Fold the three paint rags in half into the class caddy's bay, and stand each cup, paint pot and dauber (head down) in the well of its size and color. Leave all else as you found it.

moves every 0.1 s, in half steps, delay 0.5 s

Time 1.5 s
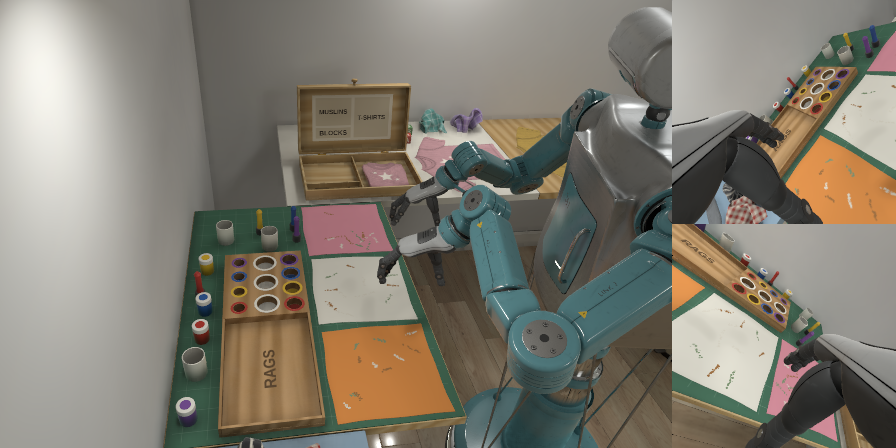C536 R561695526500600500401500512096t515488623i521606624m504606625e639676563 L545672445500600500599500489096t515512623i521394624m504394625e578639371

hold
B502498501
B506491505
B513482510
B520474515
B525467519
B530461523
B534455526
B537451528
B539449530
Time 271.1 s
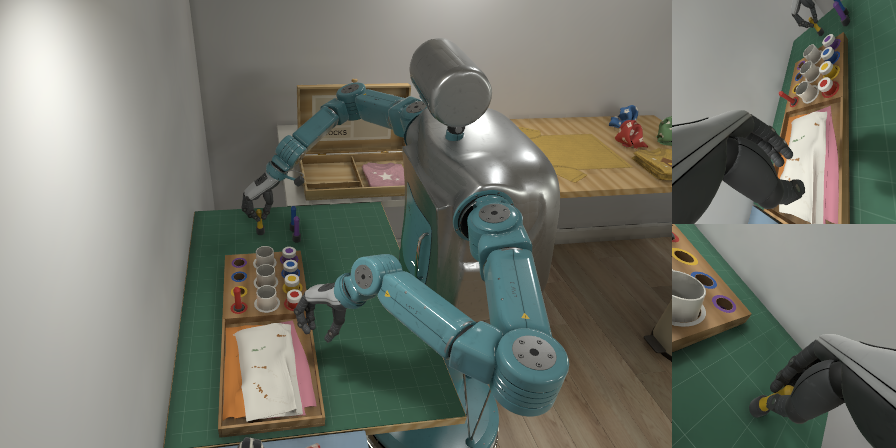C536 R451717558501600500405501468006t516535624i521553625m504558625e519651621 L499692426490598486581500441030t515476624i521431625m504431625e572642365

hold
hold
R500490500
R500478500t500507498
R500462500m500495498
R500452500
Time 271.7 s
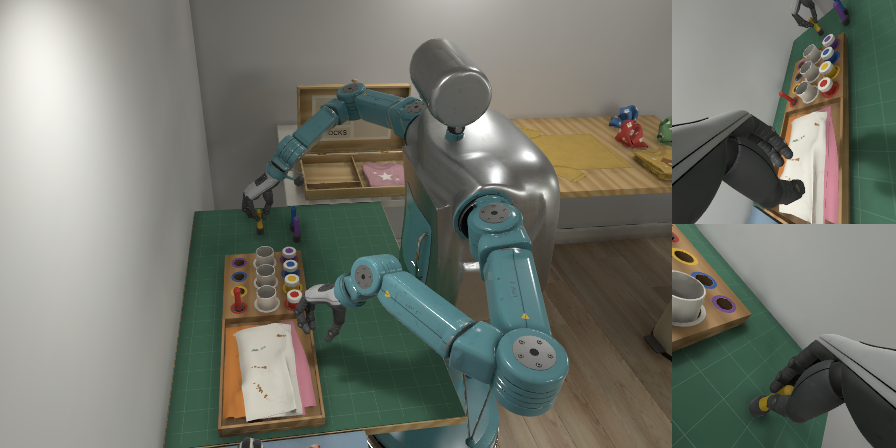C536 R451717558501600500405501468005t516535624i521552625m504558625e519651621 L499692426490598486581500441030t515476624i521431625m504431625e572642365

R497438499
R497430493e496472502
R494436476
R489450457
R485470437501500502500
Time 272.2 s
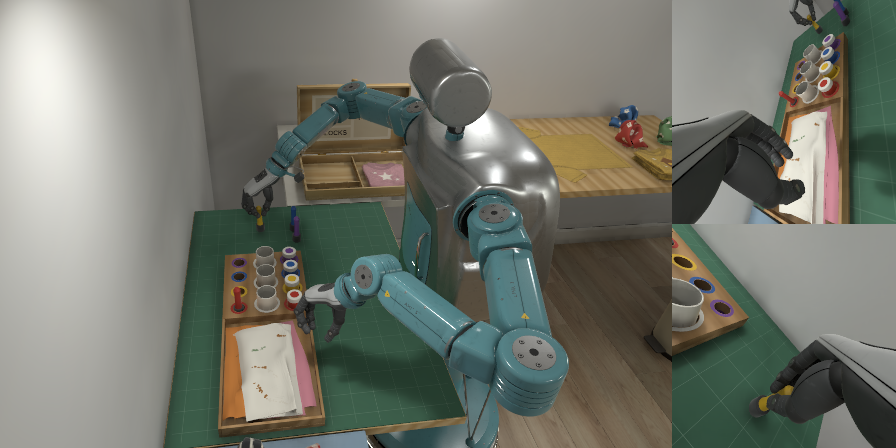C536 R451713558501600500405501468005t516535624i521552625m504558625e519649622 L499692426490598486581500441030t515476624i521431625m504431625e572642365

R481488428
R480496426501500502500
R480498426
R482498425501500502500
R484498424
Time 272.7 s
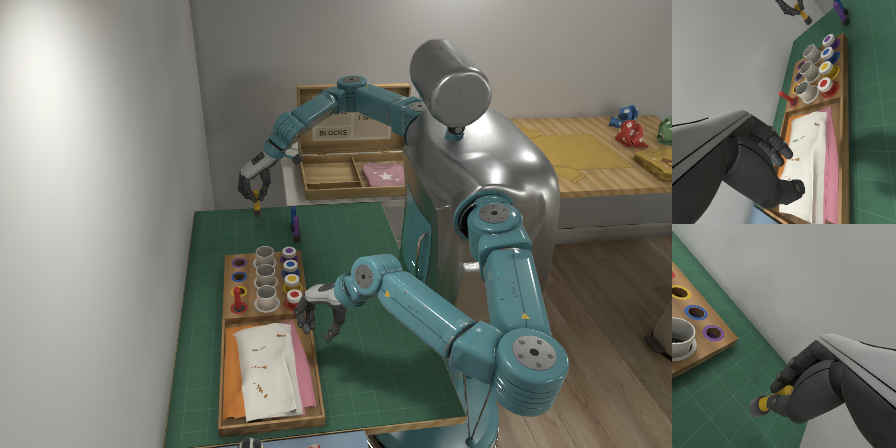C536 R450697553501600500405501468005t516535624i521552625m504558625e516644620 L499692426490598486581500441030t515476624i521431625m504431625e572642365

R484498424499500503500e458500440
R486498425500500504500
R493498424
R501502423
R507502422
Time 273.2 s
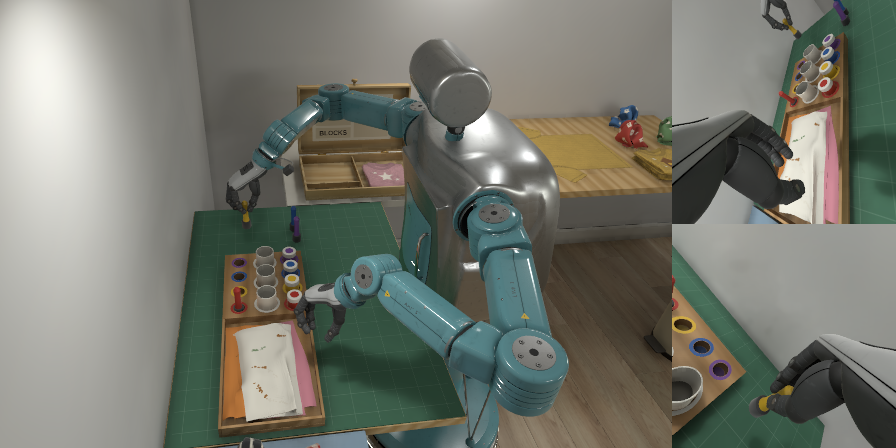C536 R445695534499600501405500468005t516535624i521552625m504558625e502647607 L499692426490598485581500441030t515476624i521431625m504431625e572642365

R512502424501500502500
R515502425e478500435 L500500500
R516504423e480498435
R514506424501500502500e484500435
R514512428
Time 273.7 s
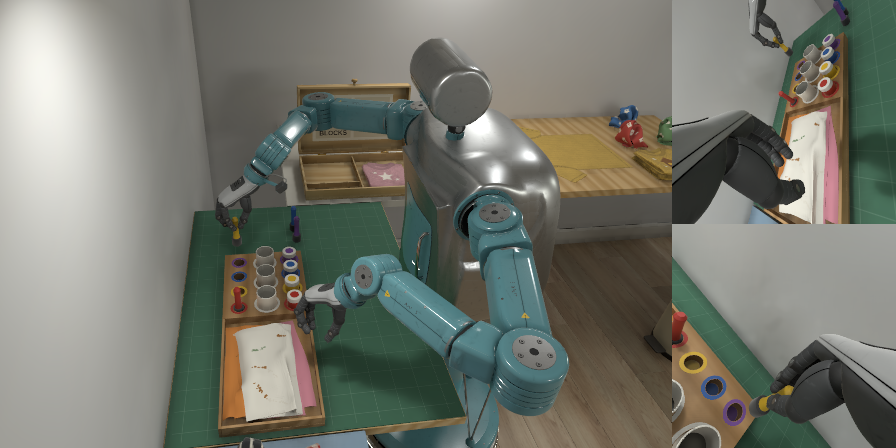C536 R442695514497600501405498468005t516535624i521552625m504558625e492648590 L499692426490598486581500441030t515476624i521431625m504431625e572642365

R511526447
R507542466
R502544484
R502538495499498503500
R500530500
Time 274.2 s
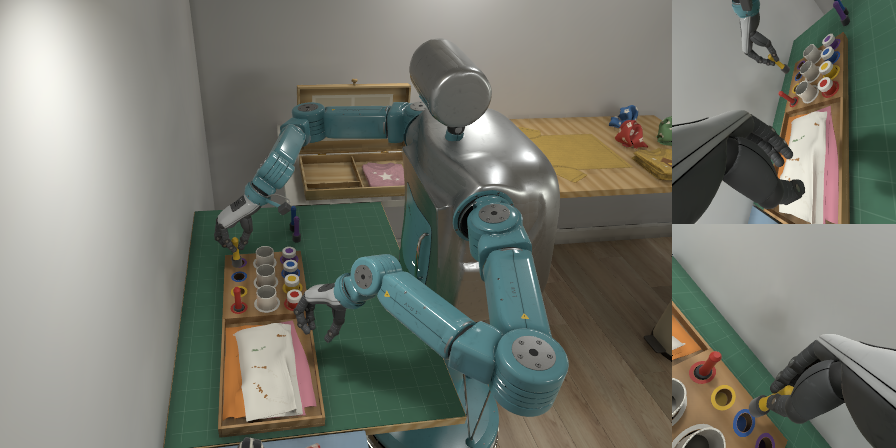C536 R445696494497600502405497468005t516535624i521552625m504558625e487648573 L499692426490598486581499441030t515476624i521431625m504431625e572643365

R501522502
R500512500t499507498i500499500
R500504500
hold
hold
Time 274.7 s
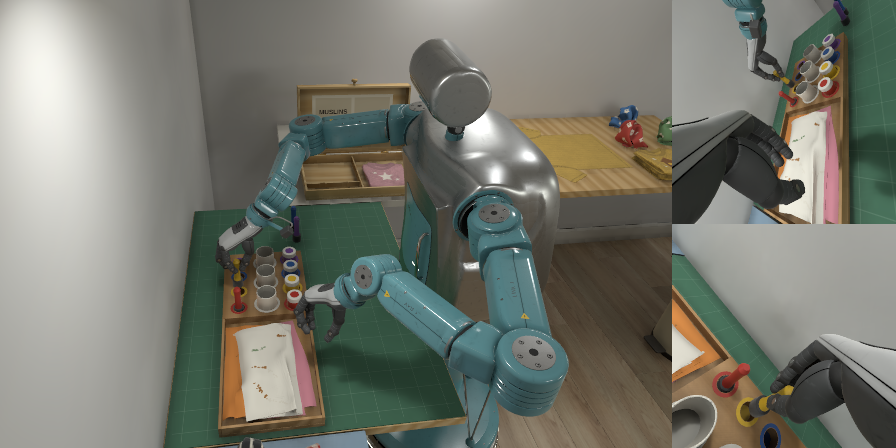C536 R447705485496600502405497468005t516535624i521552625m504558625e486654565 L499692426490598486581500441030t515476624i521431625m504431625e572642365

R500500500
R500502500
R500504500
R500506500
R500508500
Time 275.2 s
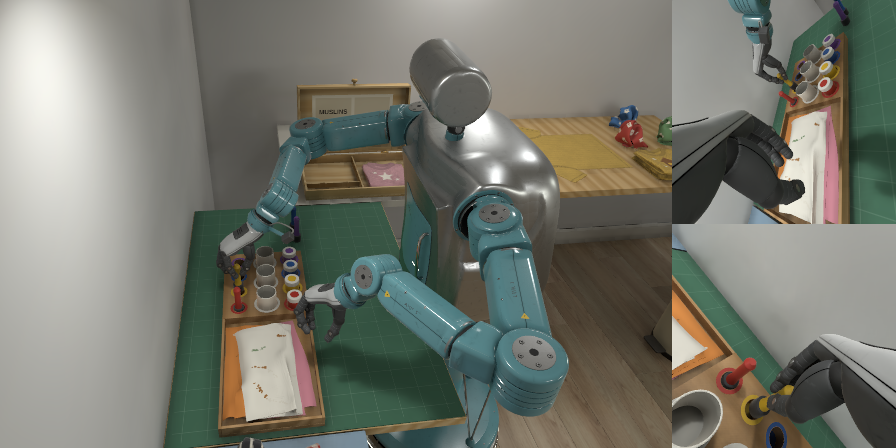C536 R447708485495600502406496467005t515535624i521552625m504558625e487655565 L499692426490598486581500441030t515476624i521431625m504431625e572642365

R500510500
R500510500
R500510500
R500510500
R500510500
R500510500
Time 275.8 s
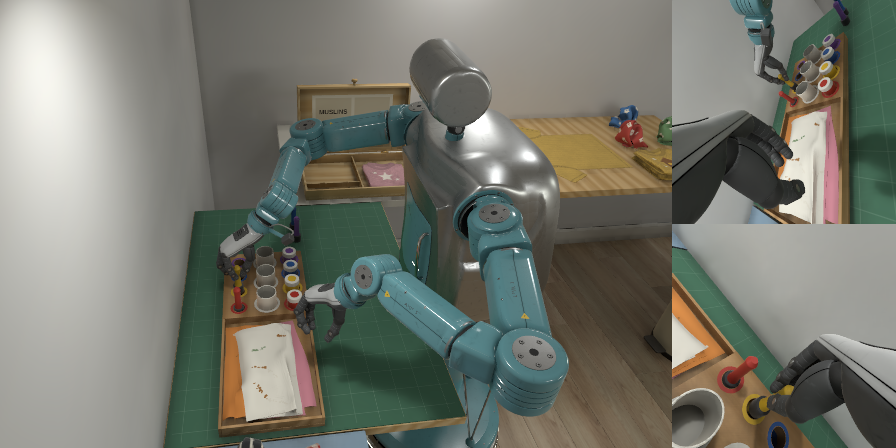C536 R447709485495600502406496467005t515535624i521552625m504558625e487656565 L499692426490598486581500441030t515476624i521431625m504431625e572642365

R500510500
R500510500
hold
R500504500
hold
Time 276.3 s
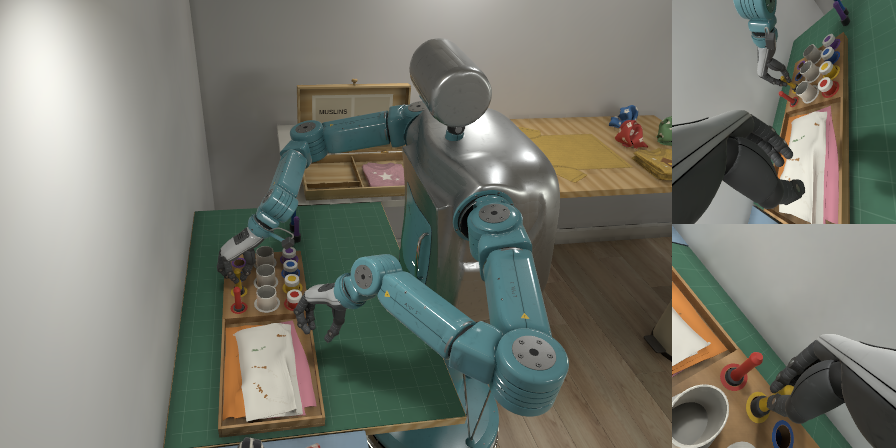C536 R447712485495600502406496467005t515535624i521552625m504558625e487658565 L499692426490598486581500441030t515476624i521431625m504431625e572642365

R500502500
R500502500
hold
hold
Rt499503499i500499500m500497499
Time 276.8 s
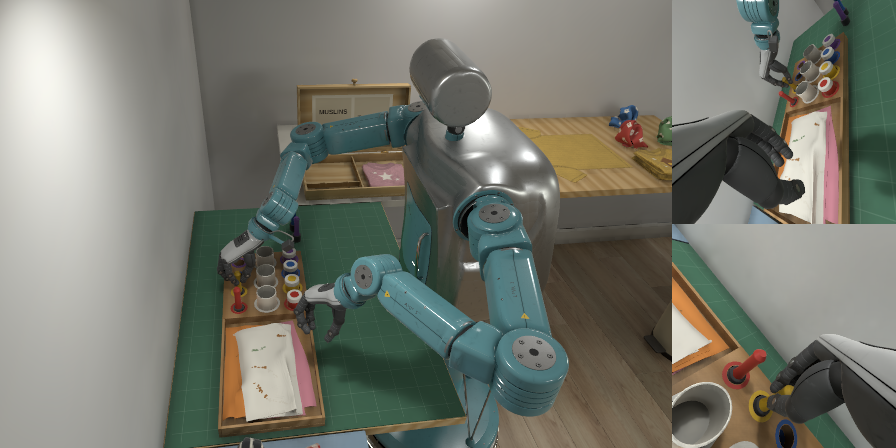C536 R447714485495600502406496467005t515535624i521552625m504558625e488659565 L499692426490598486581500441030t515476624i521431625m504431625e572642365

R500500500t501500500i500501500m500499500
Rt500499500m500501500
Rt500498500i500502500m500502500
R500500500t500498500i500503500m500503500
Rt500497500i500504500m500503500
Rt500492500i500513500m500508500
Rt500491500i500515500m500509500
Rt500493500i500512500m500507500
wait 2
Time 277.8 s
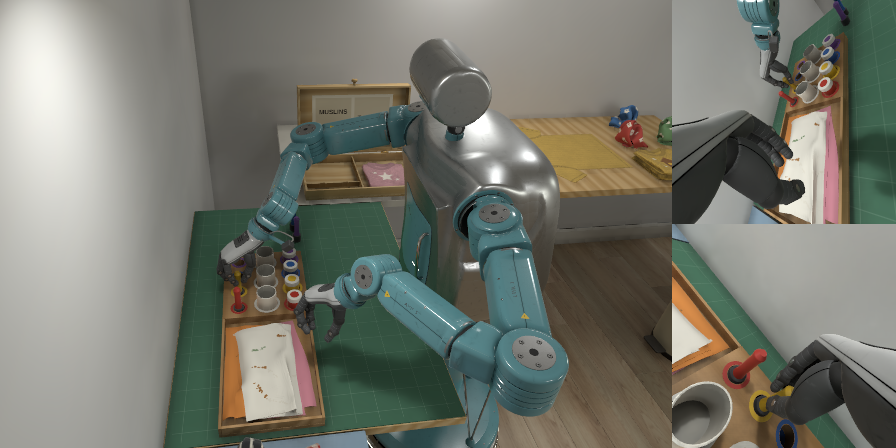C536 R447714485495600502406496467009t515533624i521554625m504561626e488659565 L499692426490598486581500441030t515476624i521431625m504431625e572642365

R500488500t500498500i500501500m500501500e497486499
R500476500t500499500i500501500
R500462500
R501452502
R505444515499502498500
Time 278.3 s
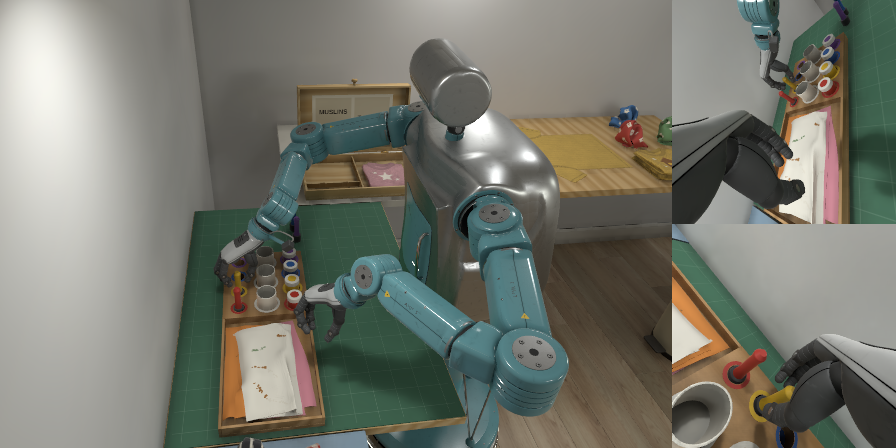C536 R447714485495600502406496467030t515524624i521569625m504570626e488659565 L499692426490598486581500441030t515476624i521431625m504431625e572642365

R510444533499504498500
R520466555501506497500
R524488568e510488566
R527500576499506498500e515494572
R527502576499506498500e520496574
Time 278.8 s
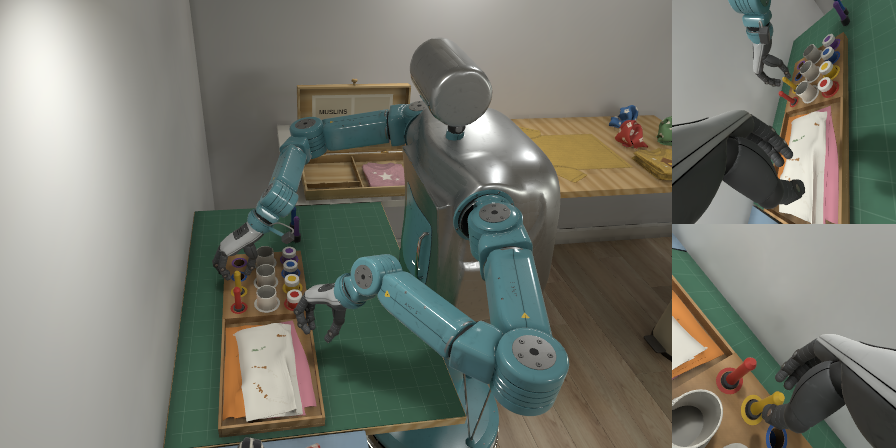C536 R447707486495600502406496467033t515523624i521571625m504571626e487654565 L499692426490598486581500441030t515476624i521431625m504431625e572642365

R527502576499506498500
R527502576501506497500
R527502576501508497500
R527502576499508498500
R527502576499506498500
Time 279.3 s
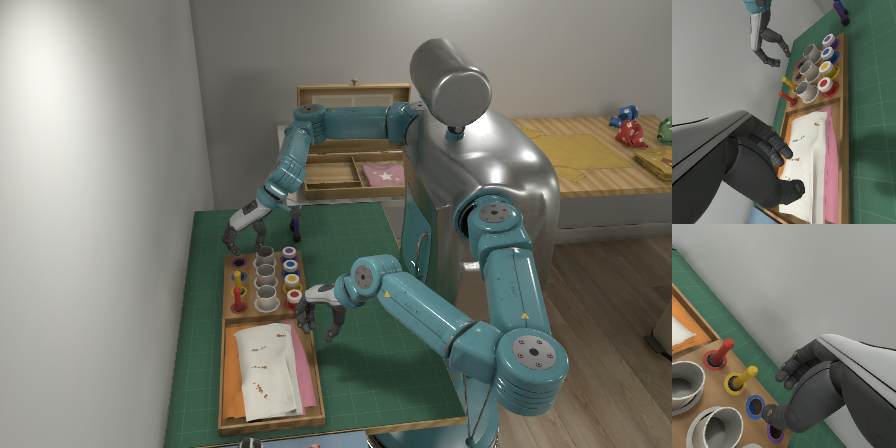C536 R452699500496600501404497471033t515523624i521571625m504571626e488650579 L499692426490598486581500441030t515476624i521431625m504431625e572642365

R527502576501506497500
R526502574501506497500e547486562
R526502574499506498500e554484561
R527502576499506498500
R527502576501506497500
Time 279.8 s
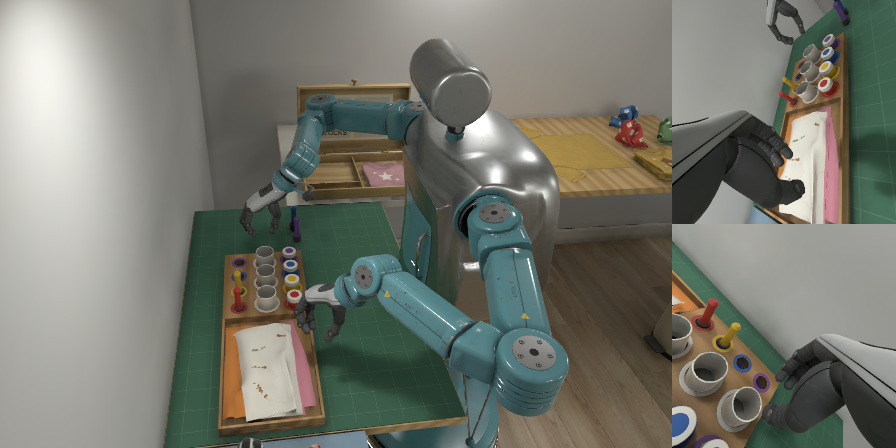C536 R459699520498600501403498478033t515523624i521571625m504571626e497650598 L499692426490598486581500441030t515476624i521431625m504431625e572642365

R527502576501506497500
R527502576499506498500
R527504576499506498500
R525508572499506498500
R520526555500506500500
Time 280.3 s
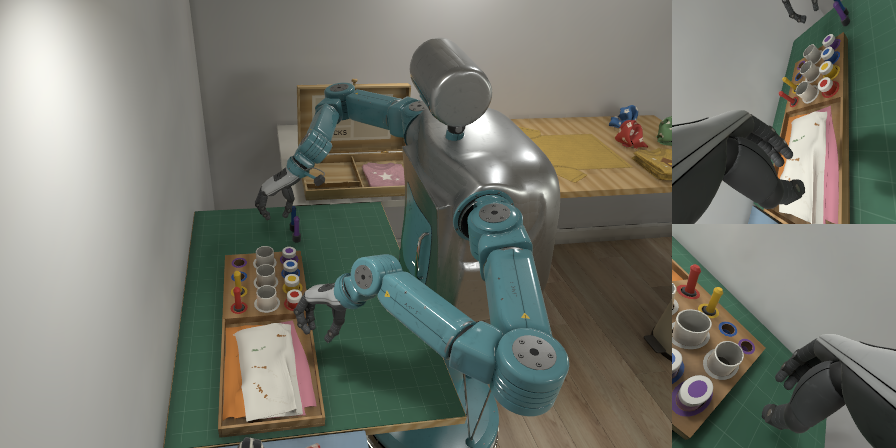C536 R467700540499600500401499483033t515523624i521571625m504571626e511648615 L499692426490598486581500441030t515476624i521431625m504431625e572642365

R512542536
R505550517
R501548506
R500544500
R500536500
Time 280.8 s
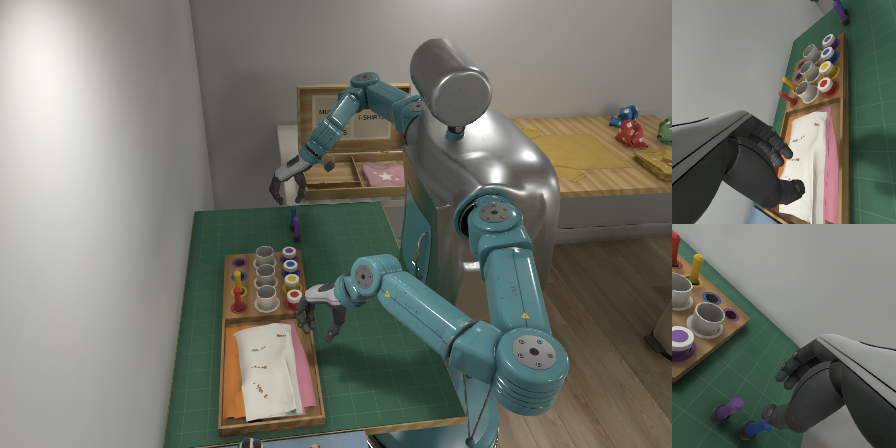C536 R474701559500600500401500488033t515523624i521571625m504571626e530644628 L499692426490598486581500441030t515476624i521431625m504431625e572642365

R500526500
R502518499
hold
R500502500
hold
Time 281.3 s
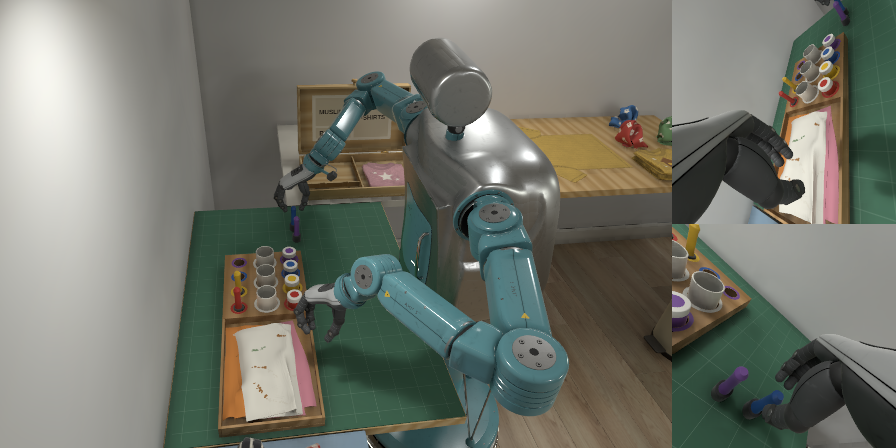C536 R476713564500600500401500490033t515523624i521571625m504571626e534645630 L499692426490598486581500441030t515476624i521431625m504431625e572642365

hold
Rt500505500i500495500m500494500
hold
Ri500495500m500494500
Rt500504500i500495500m500494500
Rt500503500i500495500m500494500
Rt500503500i500495500m500494500
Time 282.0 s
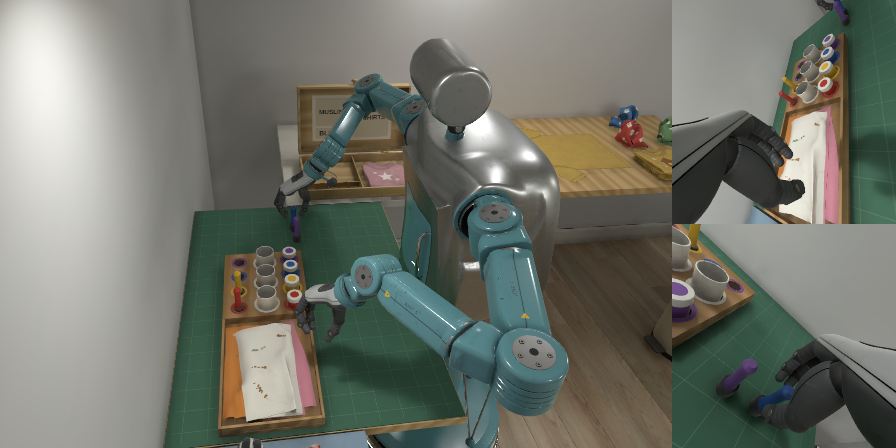C536 R476717564500600500401500490033t515523624i521571625m504571626e533647629 L499692426490598486581500441030t515476624i521431625m504431625e572642365

Rt500503500i500495500m500494499
Rt500504500i500495500m500494499
Rt500504500i500495500m500494500
Rt500499500i500494500m501500500
Ri500494500
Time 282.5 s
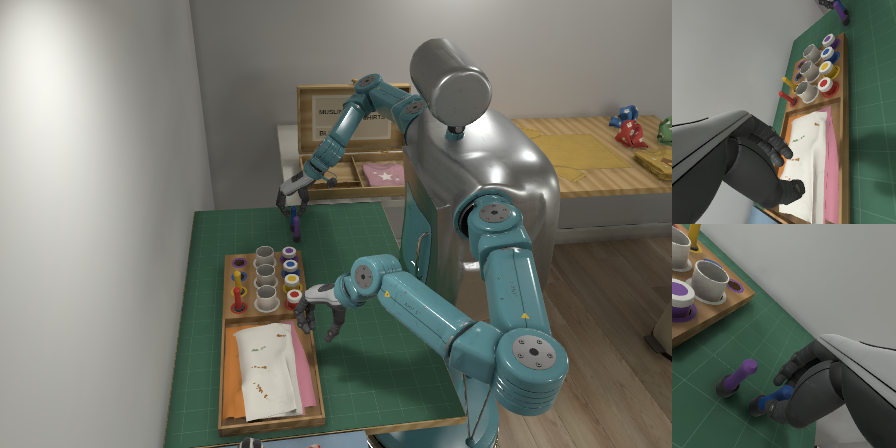C536 R476717564500600500401500490018t515529624i521563625m504562626e533647629 L499692426490598486581500441030t515476624i521431625m504431625e572642365

Rt499502500i500497500m500498499
Rt500507499i500498499m500496499
hold
Rt501507498
Ri500498499m500496499
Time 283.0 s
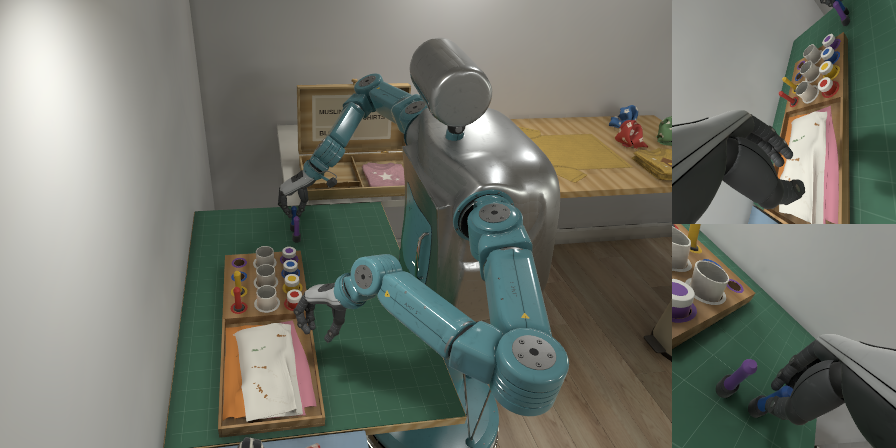C536 R476717564500600500401500490009t516532625i521556626m504556626e533646629 L499692426490598486581500441030t515476624i521431625m504431625e572642365

Rt500506498m500496498
hold
hold
hold
hold
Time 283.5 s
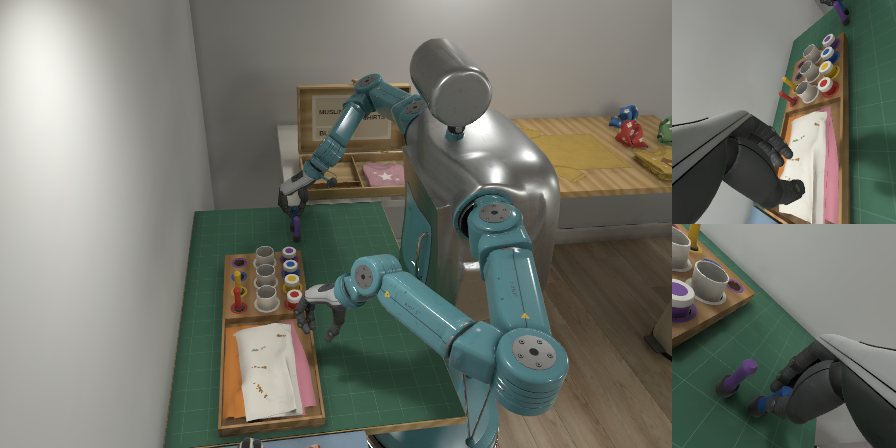C536 R476717564500600500401500490007t516533625i521554625m504556626e533646629 L499692426490598486581500441030t515476624i521431625m504431625e572642365

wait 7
R497490499
R496478500t498505499i500499499m501495498
R492464497
R488456492
R475454478500496500500
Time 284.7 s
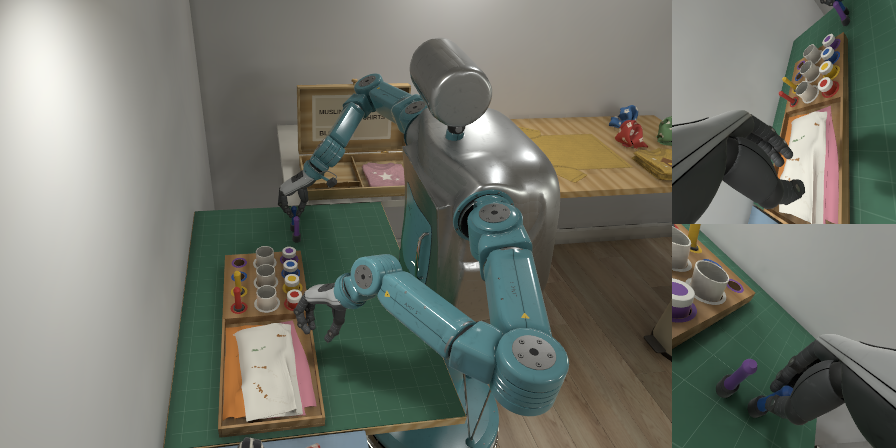C536 R476717564500600500401500490007t516533624i521553625m504556626e533647629 L499692426490598486581500441030t515476624i521431625m504431625e572642365

R461458462502494499500
R452466451502494499500e436502469
R449474448500494500500
R449476448501494502500
R450476446501492502500
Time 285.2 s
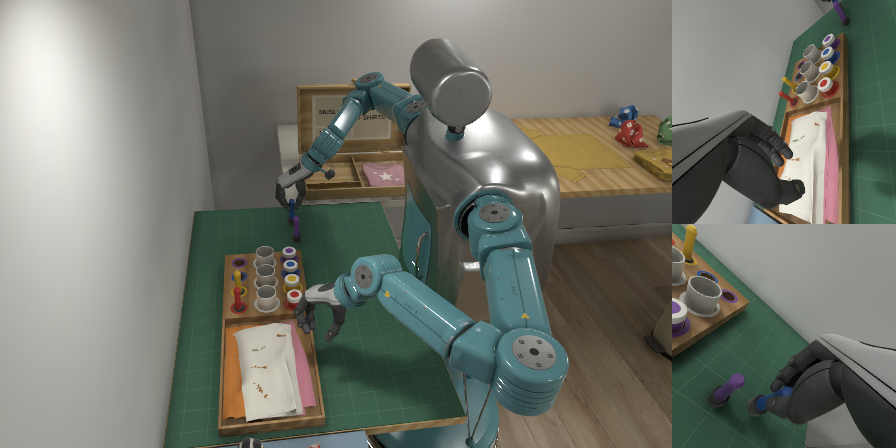C536 R474709563500600500401500490007t516533625i521553625m504556626e533645629 L499692426490598486581500441030t515476624i521431625m504431625e572642365

R450476446499492503500
R450478446499492503500
R451478443501492502500
R454480442501492502500
R466488434500494500500e452494447
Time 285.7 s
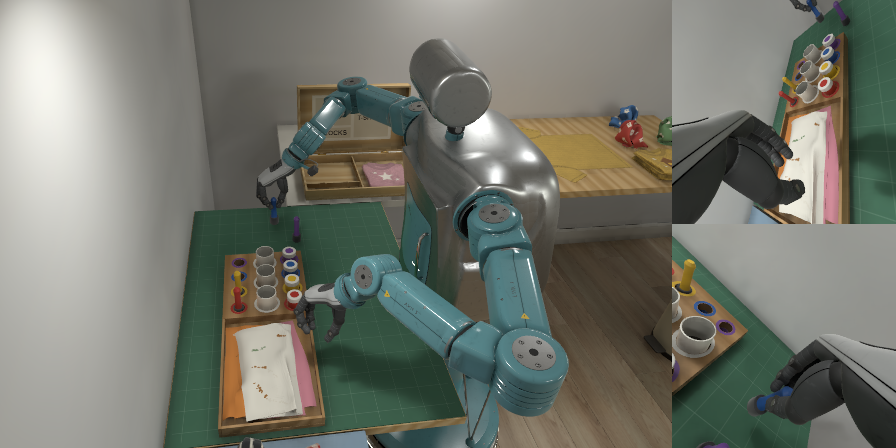C536 R461701550500600501401500484007t516533625i521553625m504556626e518646622 L499692426490598486581500441030t515476624i521431625m504431625e572642365

R477496429498494501500
R486500425499494503500
R493502424501494502500
R496504423501494502500
R495506421
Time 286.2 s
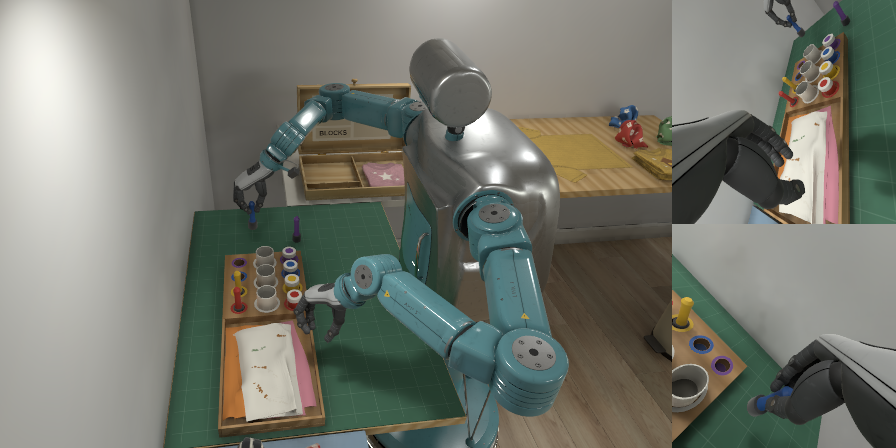C536 R448695535499600501403499476007t516533625i521553625m504556626e504646609 L499692426490598486581500441030t515476624i521431625m504431625e572642365

R496508423500496500500e472502436
R496510427500494500500e477502438
R496522443499494503500e485510452
R497538460
R498542481
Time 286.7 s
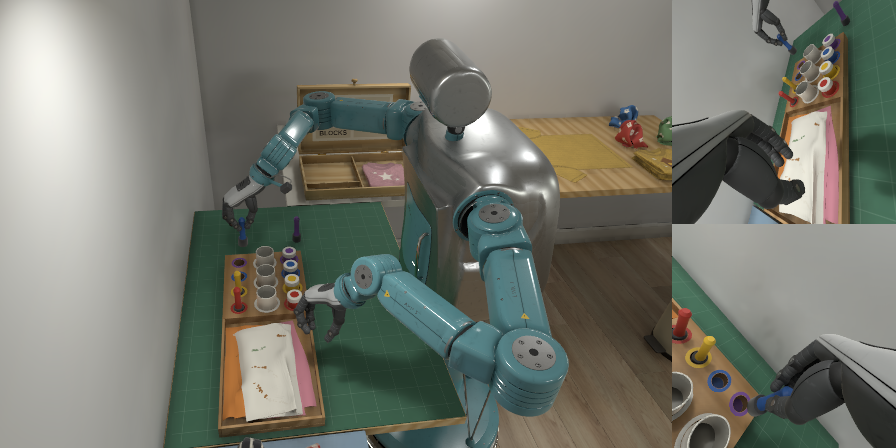C536 R445696515498600501404499471007t516533625i521553625m504556626e494647594 L499692426490598486581500441030t515476624i521431625m504431625e572642365

R499538494
R500532500
R501522502t499506498
R502512499
hold
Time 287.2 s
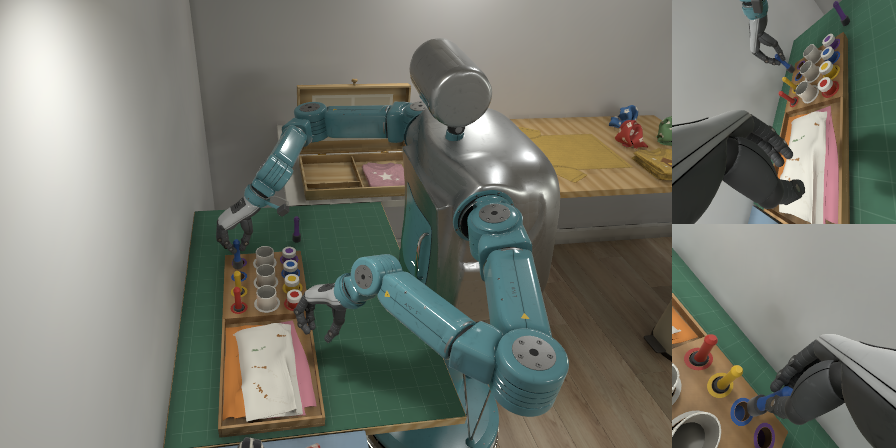C536 R444702500498600501405498468007t516533625i521553625m504556626e488650579 L499692426490598486581500441030t515476624i521431625m504431625e572642365

R500500500
hold
hold
R500500500502500499500
R500500500506500499500
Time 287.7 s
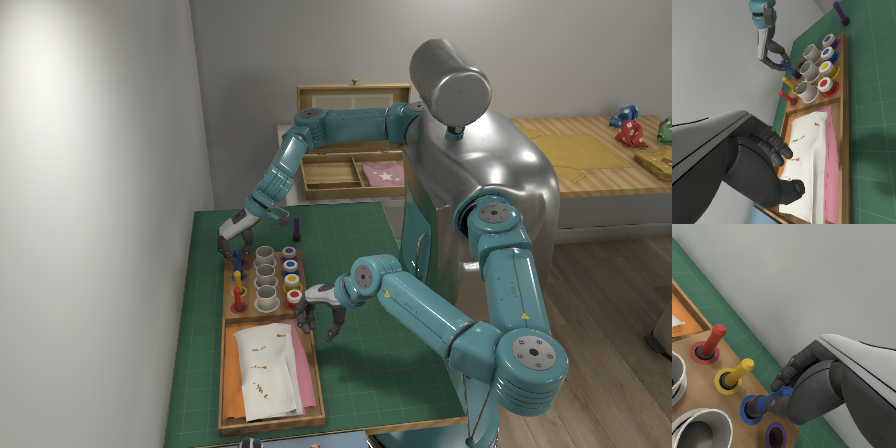C536 R444708500497600501405498468007t516533624i521553625m504556626e489654578 L499692426490598486581500441030t515476624i521431625m504431625e572642365

R499500498506500499500
hold
R498502501
R499506503
R500508500
R500510500
R500510500
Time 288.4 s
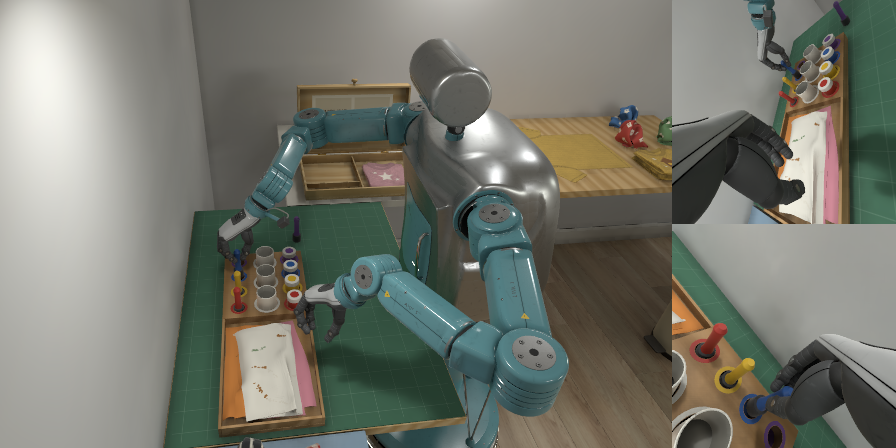C536 R444708500498600504405499468007t516533624i521553625m504556626e488654577 L499692426490598486581500441030t515476624i521431625m504431625e572642365

R500510500
R500510500
R500510500
R502510499
R502510499
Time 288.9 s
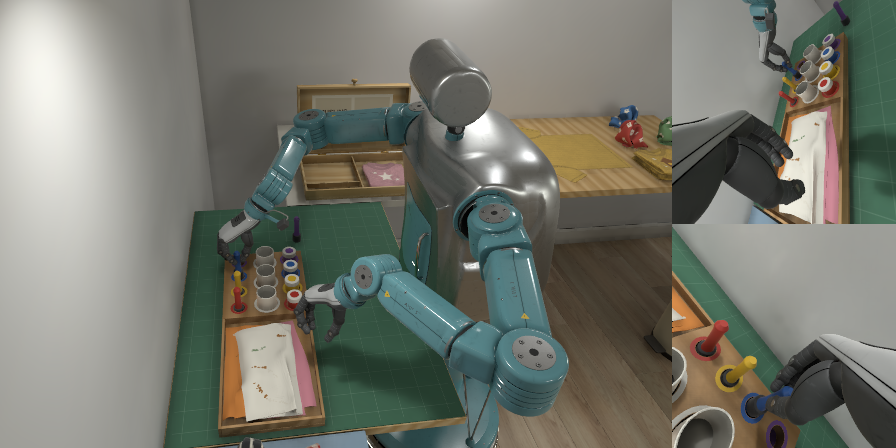C536 R444710500498600504405499468007t516533624i521553625m504556626e488654577 L499692426490598486581500441030t515476624i521431625m504431625e572642365

R500510500
hold
R500504500
hold
R500502500
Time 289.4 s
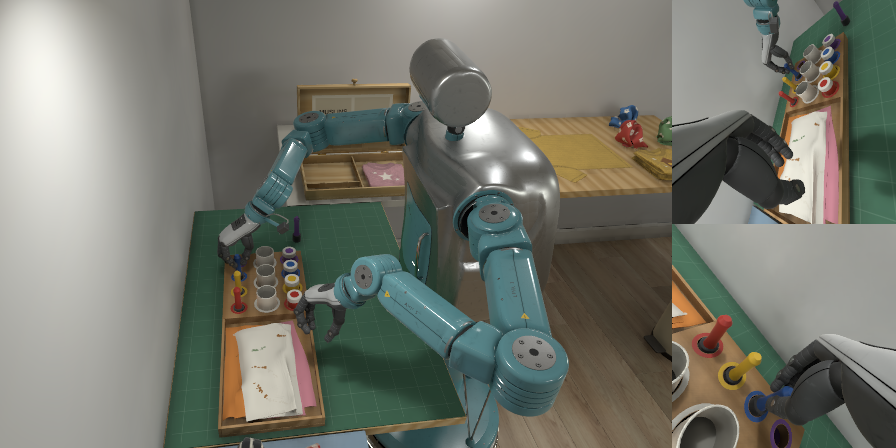C536 R444712500498600504405499468007t516533624i521553625m504556626e489656576 L499692426490598486581500441030t515476624i521431625m504431625e572642365

hold
hold
hold
Rt500503499i499500500m500497499
Rt500501500i500499500m500499500
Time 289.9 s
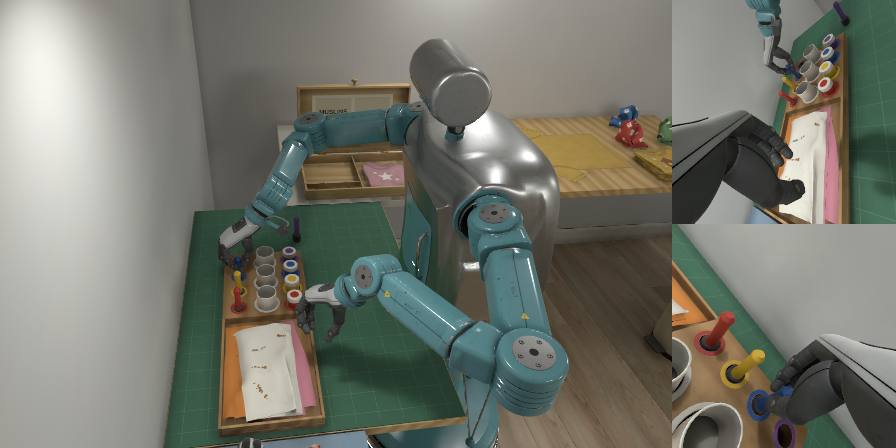C536 R444714500498600504405499468007t516533624i521553625m504556626e489657576 L499692426490598486581500441030t515476624i521431625m504431625e572642365

R500498500t500499500i500501500m500501500
Rt500498500i501502500m500502500
Rt500498500i500503500m500503500
Rt500497500i500504500m500503500
Rt500492500i500511500m500511499
Ri500513500m500511499
Rt500495500i500511501
hold
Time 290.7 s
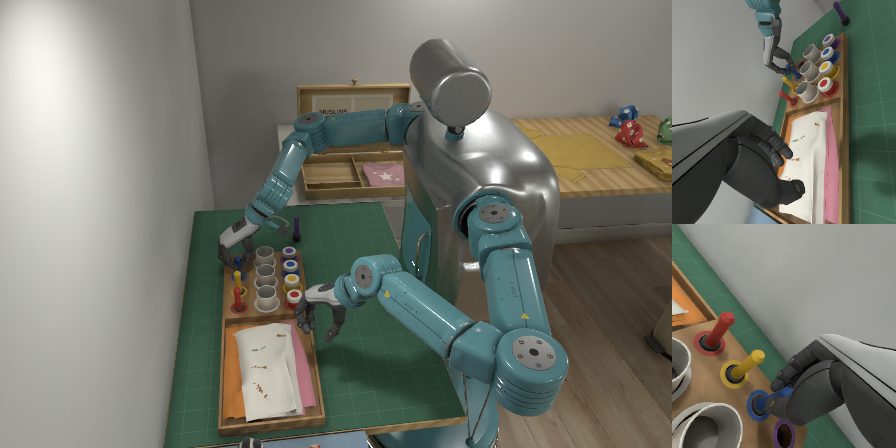C536 R444713500498600504405499468010t516531624i521554625m504557626e489657576 L499692426490598486581500441030t515476624i521431625m504431625e572642365

hold
R500490500i500502500m500501500
R500478500
R500464500e495474504
R501454502
